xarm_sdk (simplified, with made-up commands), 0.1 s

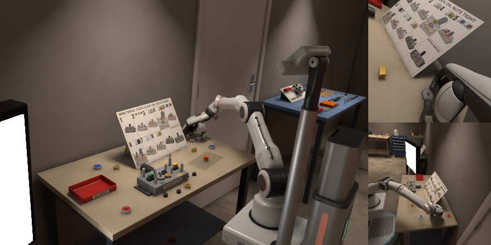R 718 -346 4, 6 3 -100, 86 50 7, 16, tips 24 39 155, 25 92 156, 9 62 99, -14 58 88, -30 57 79. Base. Camera -326 1218 794, 55 -77 -34, -80 -60 6
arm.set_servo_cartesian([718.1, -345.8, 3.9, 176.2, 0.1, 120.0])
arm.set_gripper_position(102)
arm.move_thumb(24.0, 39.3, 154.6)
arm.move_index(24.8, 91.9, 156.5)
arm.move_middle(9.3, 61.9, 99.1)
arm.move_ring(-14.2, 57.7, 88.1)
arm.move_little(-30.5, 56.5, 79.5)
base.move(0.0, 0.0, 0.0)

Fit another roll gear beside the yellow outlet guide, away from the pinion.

arm.set_servo_cartesian([717.9, -344.8, 20.6, 176.2, 0.1, 120.0])
arm.set_gripper_position(10)
arm.move_thumb(25.0, 46.3, 152.6)
arm.move_index(25.8, 84.9, 154.5)
arm.move_middle(9.3, 61.9, 97.1)
arm.move_ring(-14.2, 58.7, 86.1)
arm.move_little(-30.0, 56.4, 79.0)
